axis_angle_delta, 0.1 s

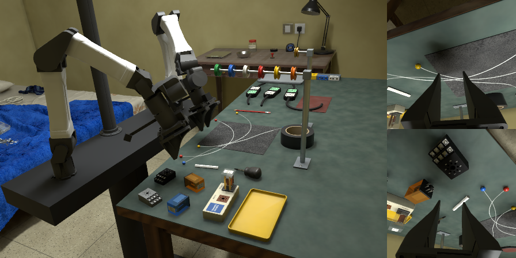R 327 -86 84, 36 24 -90, -61 79 -3, 36. L 275 182 58, 45 -1 -89, 12 99 4, 36. Camera 919 -815 576, -52 75 -40, 84 54 -8

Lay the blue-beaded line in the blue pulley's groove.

right position: -0.6 2.2 -0.7; rotation: -0.37 0.60 0.71 0.6
left position: 1.0 3.0 -0.1; rotation: 0.06 0.25 -0.97 7.6
